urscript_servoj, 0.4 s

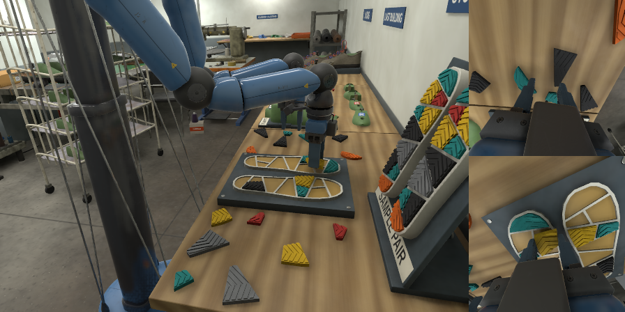R joints -29 26 70 0 -96 40, 527 29 56, -1 0 -100, -19 -98 0, 44. L joints 17 2 101 0 -103 -112, 433 322 50, 0 0 -100, -100 9 0, 47. Torso joints 791. Base. Camera 525 -781 432, -25 88 -41, 97 26 -5
servoj([-0.5011, 0.4509, 1.2152, 0.0021, -1.6723, 0.6943]) # right
rq_move(136) # right
servoj([0.2953, 0.0369, 1.7671, 0.0037, -1.8031, -1.9598]) # left
rq_move(128) # left
set_torso([0.791])
set_base([0.000, 0.000, 0.0000])

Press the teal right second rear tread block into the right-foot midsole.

servoj([-0.5774, 0.5683, 1.0072, 0.0057, -1.5755, 0.8691]) # right
rq_move(162) # right
servoj([0.4537, 0.0513, 1.6854, -0.0064, -1.7351, -1.8081]) # left
set_base([0.000, 0.000, 0.0002])
